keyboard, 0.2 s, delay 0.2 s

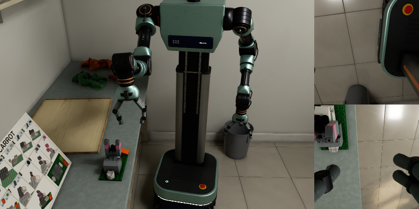R -112 635 1017, 8 99 -15, 100 -8 -1, 66, tips 0 -42 146, 12 40 146, -12 41 147. L 467 1044 1500, 0 100 1, -98 0 22, 126, tips 0 75 145, 12 -74 147, -12 -74 147. Base. Camera 1681, -1 49 87, 100 2 0

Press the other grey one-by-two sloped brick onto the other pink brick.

R> d14 r5 s3
